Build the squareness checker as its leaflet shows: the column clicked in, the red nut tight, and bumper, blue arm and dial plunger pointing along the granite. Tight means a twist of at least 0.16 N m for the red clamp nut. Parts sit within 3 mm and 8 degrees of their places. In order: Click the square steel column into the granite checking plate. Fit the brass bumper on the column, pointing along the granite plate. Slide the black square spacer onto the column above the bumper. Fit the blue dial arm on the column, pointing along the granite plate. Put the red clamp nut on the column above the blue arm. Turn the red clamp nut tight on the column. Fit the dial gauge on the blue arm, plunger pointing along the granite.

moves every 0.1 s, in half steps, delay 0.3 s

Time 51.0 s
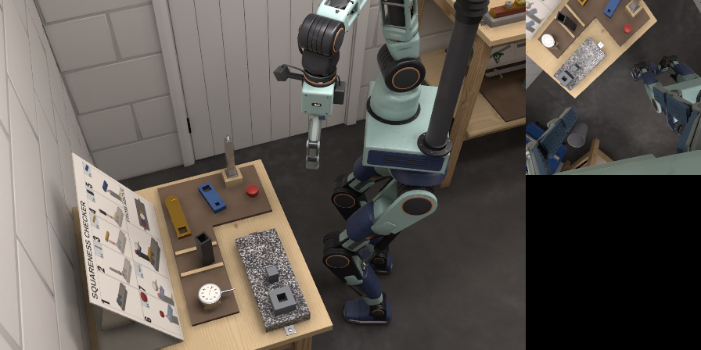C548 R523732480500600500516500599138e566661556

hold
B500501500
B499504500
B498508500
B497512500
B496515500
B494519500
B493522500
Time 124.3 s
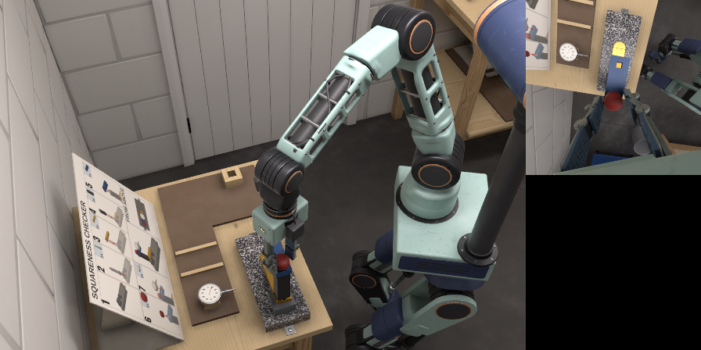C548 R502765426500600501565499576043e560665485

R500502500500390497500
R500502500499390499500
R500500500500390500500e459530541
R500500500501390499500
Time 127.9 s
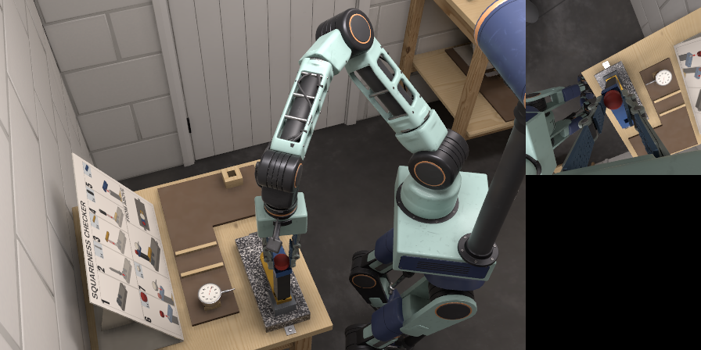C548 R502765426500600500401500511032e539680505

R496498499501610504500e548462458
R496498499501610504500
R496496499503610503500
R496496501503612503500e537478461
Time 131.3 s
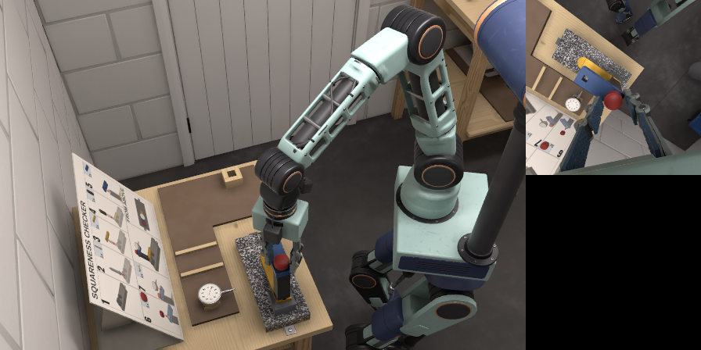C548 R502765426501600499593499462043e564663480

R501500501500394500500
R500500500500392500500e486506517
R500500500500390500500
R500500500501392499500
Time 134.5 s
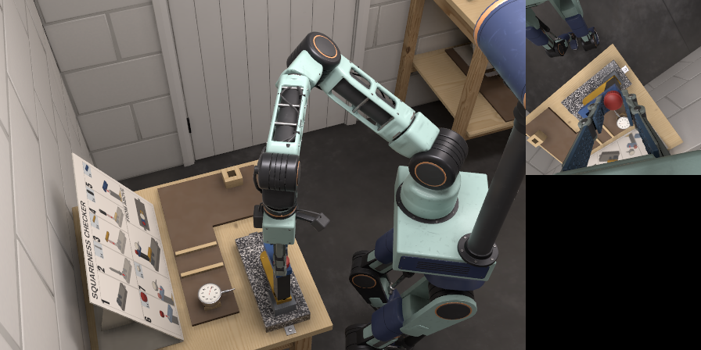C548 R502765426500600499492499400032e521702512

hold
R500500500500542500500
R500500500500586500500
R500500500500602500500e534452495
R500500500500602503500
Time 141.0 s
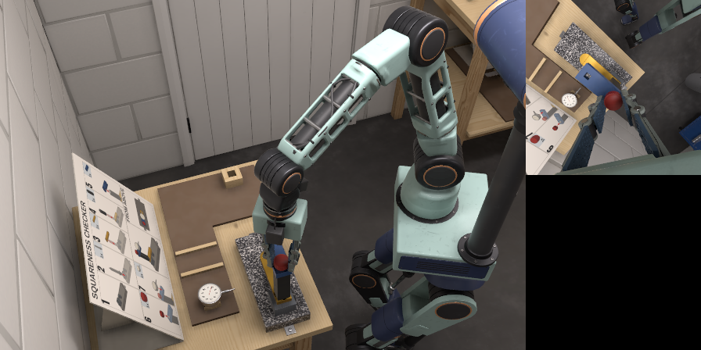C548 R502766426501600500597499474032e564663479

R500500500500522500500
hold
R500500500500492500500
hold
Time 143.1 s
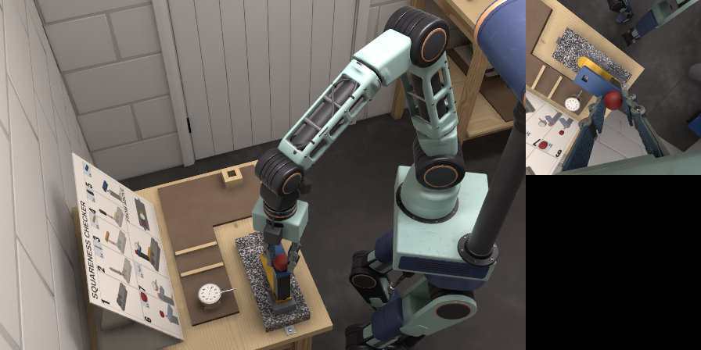C548 R502766426501600500593499462032e565663478

hold
hold
hold
R500500500500510500500
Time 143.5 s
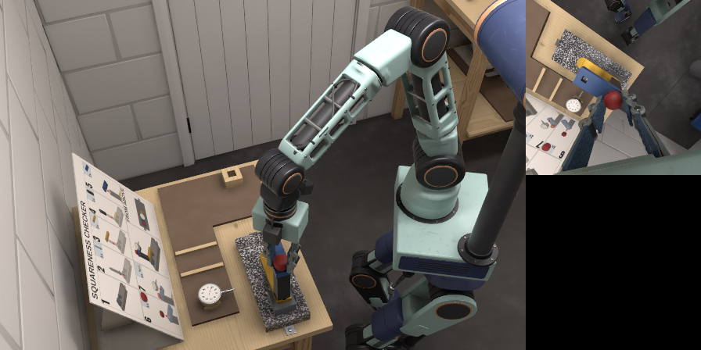C548 R502766426501600500592499460032e565663478

R500500500500520500500
R500500500500518500500
hold
R500500500500496500500
hold
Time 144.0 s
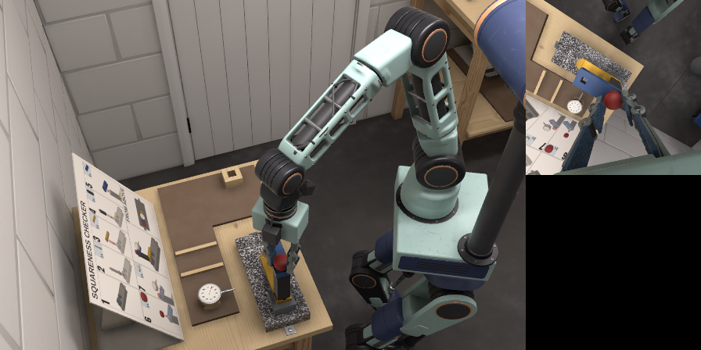C548 R502766426501600500589499454032e565663478

hold
hold
hold
R500500500500510500500
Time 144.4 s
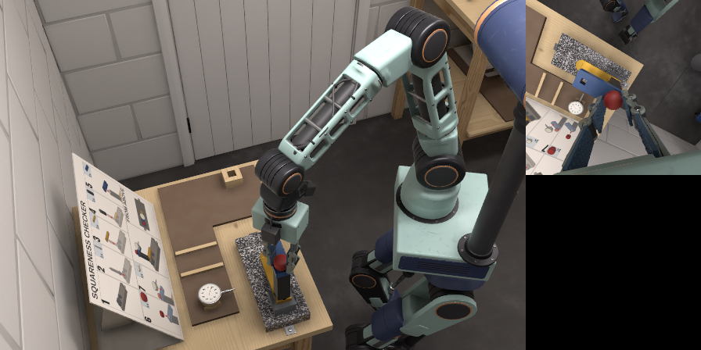C548 R502766426501600500589499454032e565663478

R500500500500520500500
R500500500500516500500
hold
hold
R500500500500504500517
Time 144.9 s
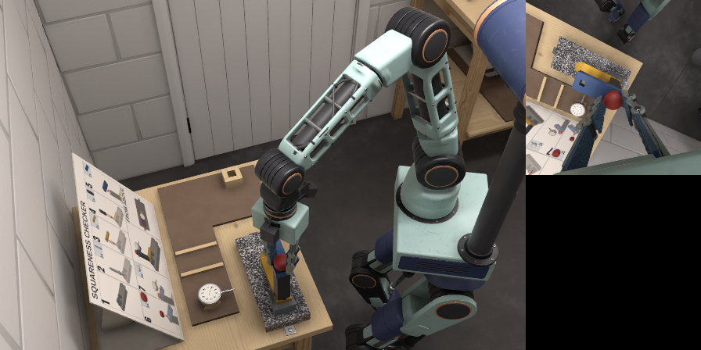C548 R502766426500600500585499447032e565663478

hold
hold
hold
hold
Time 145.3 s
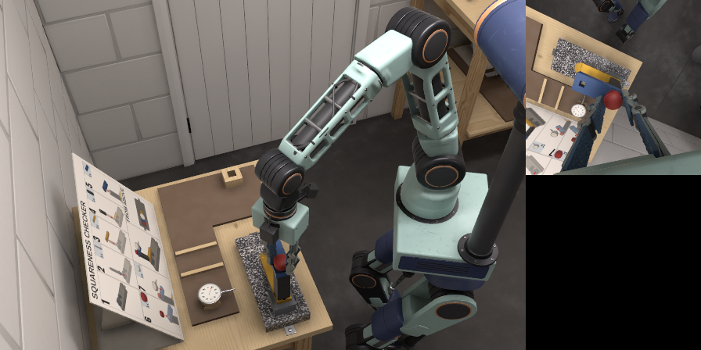C548 R502766426500600500584500446039e565663478

hold
R500474500500498500500
R494448500500490500507
R470440504500468500500
R443454508500448500511
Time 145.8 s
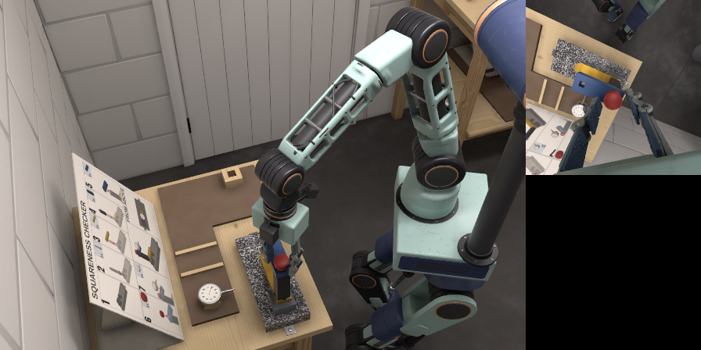C548 R502766426501600500584499446049e565663478

R426478508500436500500
R426502508500434500503
R433518507500434500500
R438528508500432500504e433532515
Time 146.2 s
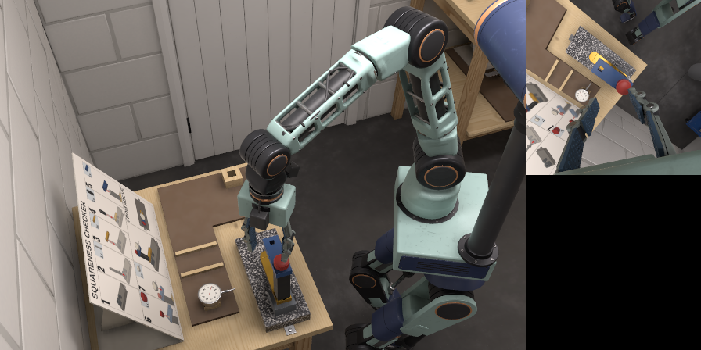C548 R494754427500600499596500472061e564663478

R445534507500432500500e439532518
R450536507499432501503e446532517
R456538504499430501500e452532514
R459542504499432501504e453532512
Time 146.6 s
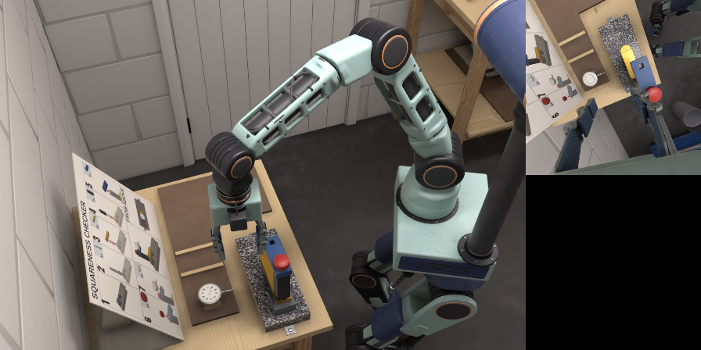C548 R478759429501600500596499528068e546671482

R462546504500434503500e455534514
R465550504500432503500
R470554504500432500500
R473556504500432500500
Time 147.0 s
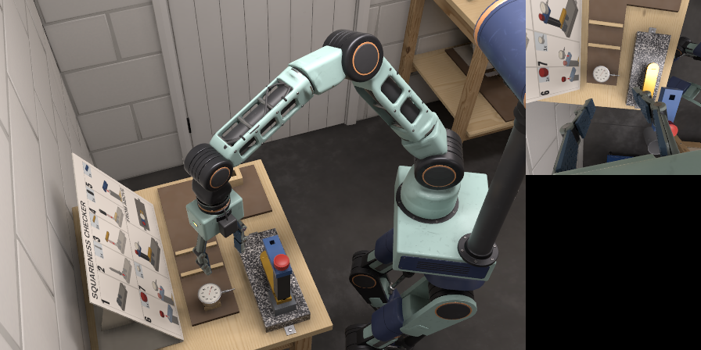C548 R469768430501600499569500572076e535679485

R475562503499432501500
R479566501499434501500
R484574501500434500500e462546515
R487574501500440500500e466544514
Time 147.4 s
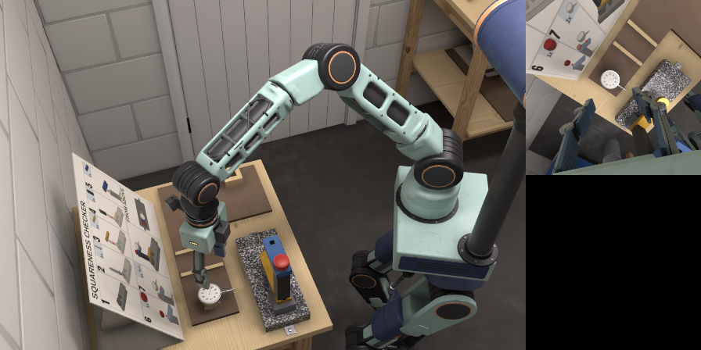C548 R463779430501600499530500595076e528685487

R493566501499454501500e473536510
R497550500500470503500e483526508
R500524500500486503500e491512503
R500506500500496500500
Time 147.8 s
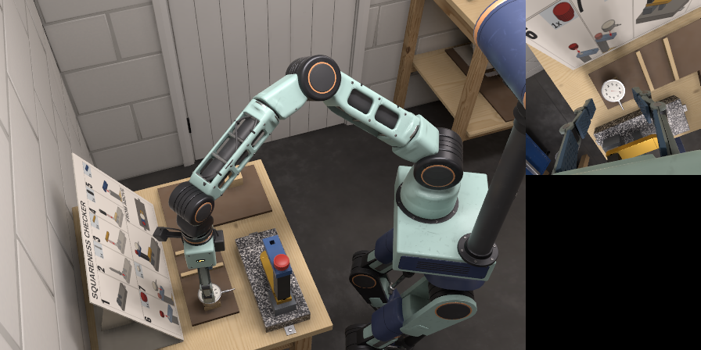C548 R460795431501600499483501599075e520695489

hold
R500500500
R500504500500500500497
R500518500500502500500
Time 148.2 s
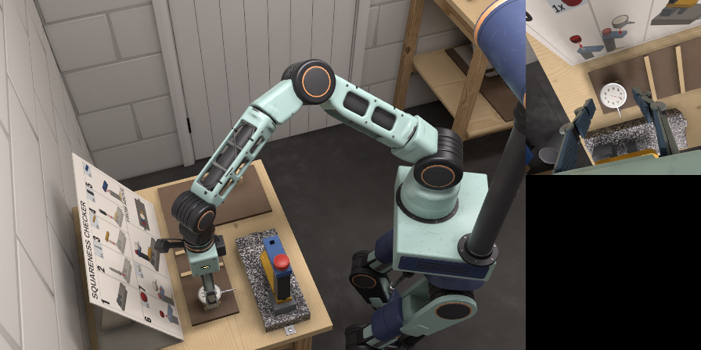C548 R460800431500600499473501596076e517699490

R500532500500502500492
R501536499
R501530499
R500518500
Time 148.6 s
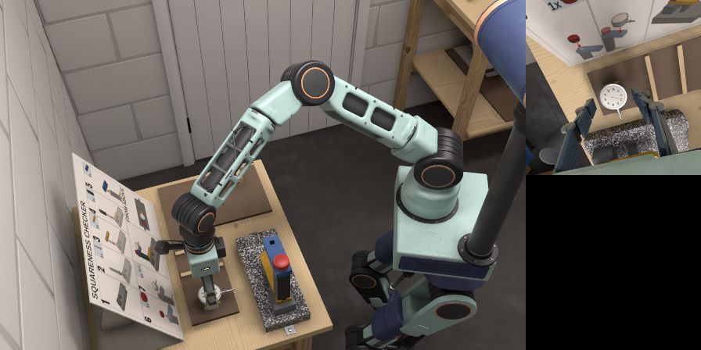C548 R460803431501600499474501597067e516700490

hold
hold
R500500500499502501460
R500500500499502501460
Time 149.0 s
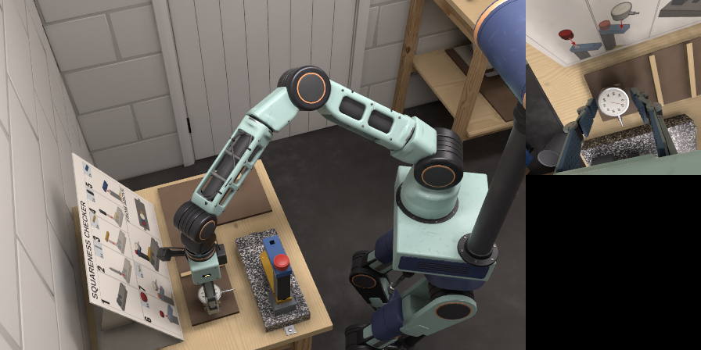C548 R460808431501600499474501597067e515702490

R500498500500500500460
R500500500500498500460
R500500500500500500490
R500500500500500500490
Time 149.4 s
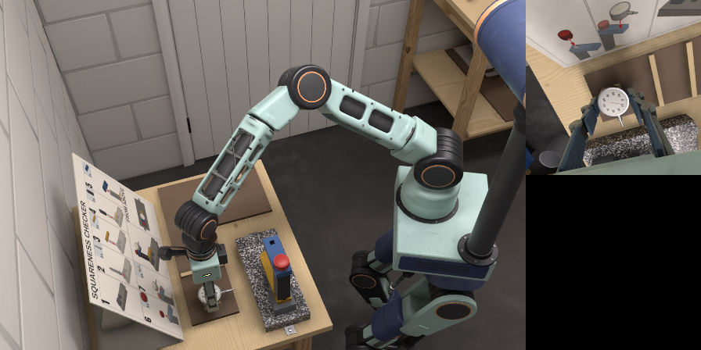C548 R460808431500600499475501597054e515701490

R500500500500500500490
hold
hold
hold
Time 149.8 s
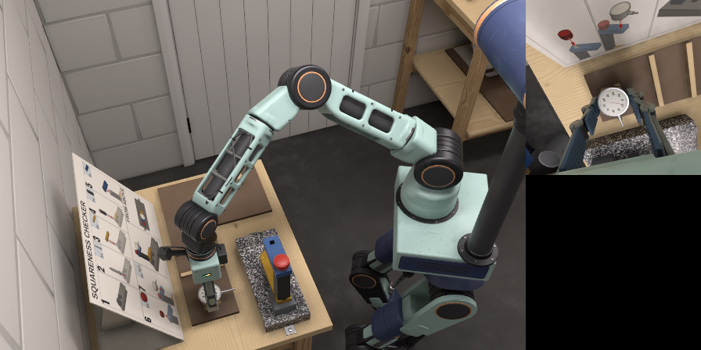C548 R460808431500600499475501597054e515701490

hold
R500476500500498500500
R500450500500494500500
R503424500500478500500
R507414501501460499500e520474517
R513410504500448500500e520476523
R518414507500442500500e523476523
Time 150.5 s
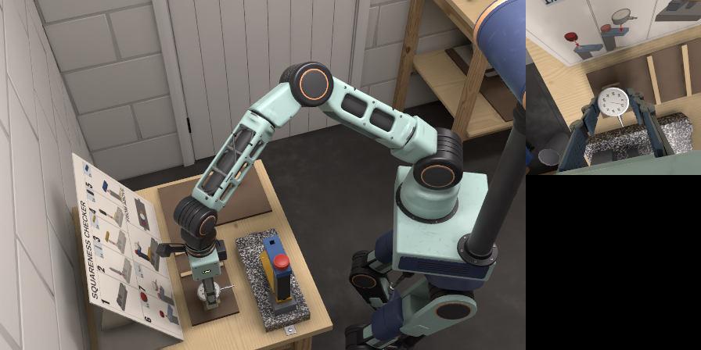C548 R460801431500600498471501596054e518697491

R525420509500438500500
R531428509501438499500
R535436510501438499500
R541442510499438499500e524480530
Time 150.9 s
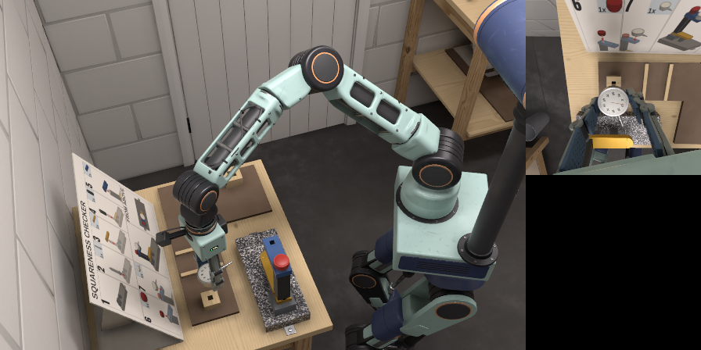C548 R463781432499600498435501576054e524691496

R549448513499438499500e527482536
R554452517500440500500e532482536
R562456517500438500500e535482538
R571464520501438499500e537484543
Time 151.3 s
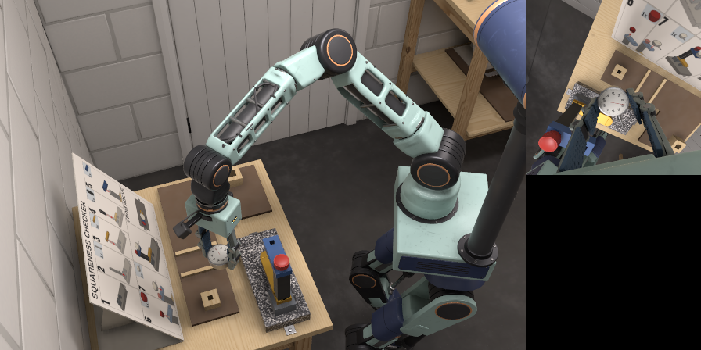C548 R471767434500600498408501538054e530686503

R576476523500444497500
R575488522500452497500
R559500517500466497500
R541510510500480497500
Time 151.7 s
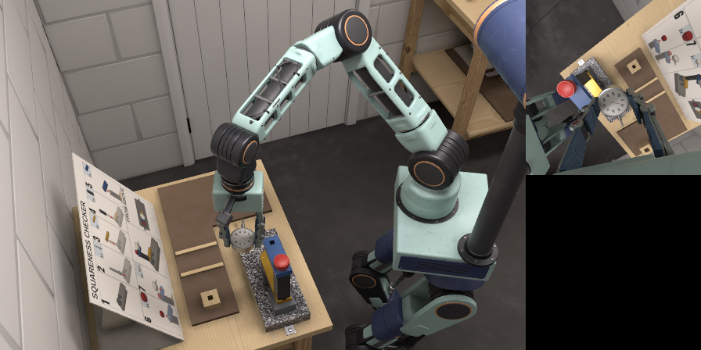C548 R486759438499600498400499492054e539682512

R518510504500490497500
hold
R499500499500500500500
hold
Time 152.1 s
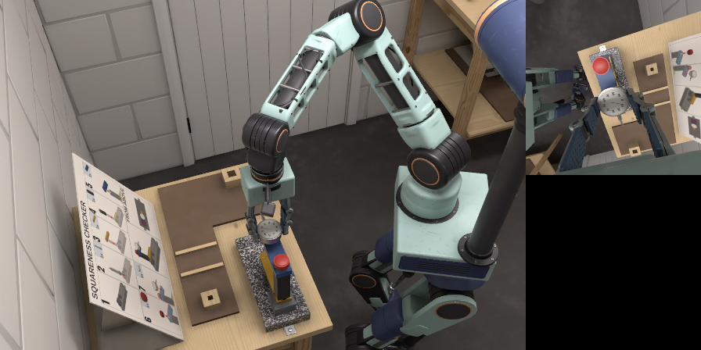C548 R497759441501600498405500470054e543682517

R500500500
R500508500
R499514499501498501500
R499516499
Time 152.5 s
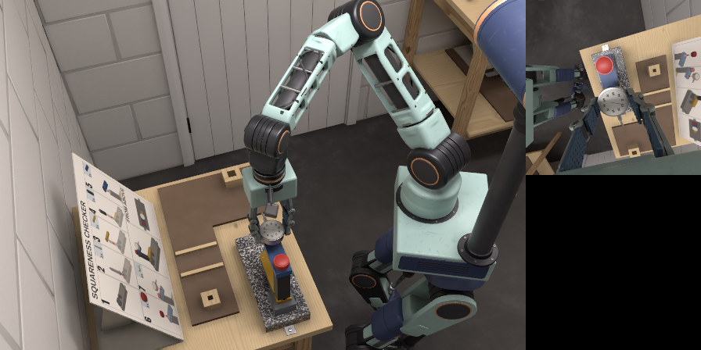C548 R497759441501600498405500469054e543682517

R500514500500498500500
R501514501
R500514500
R499514499
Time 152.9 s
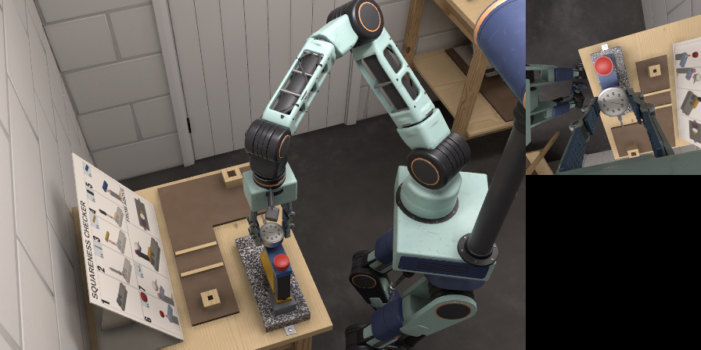C548 R497762441500600498405500468054e542682517

R500510500
R500506500
R500502500
hold
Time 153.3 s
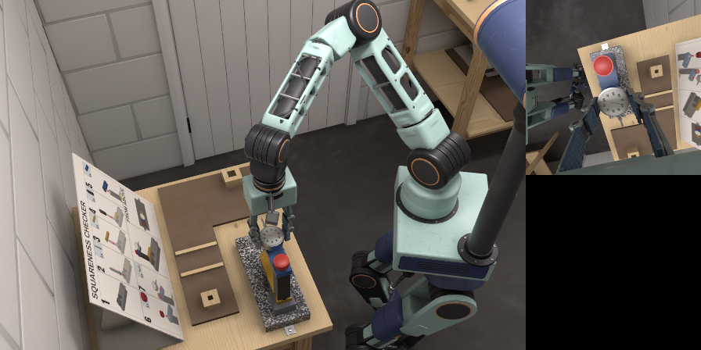C548 R497765441500600498405500468054e542683517

hold
R500502500500500500518
hold
hold
hold
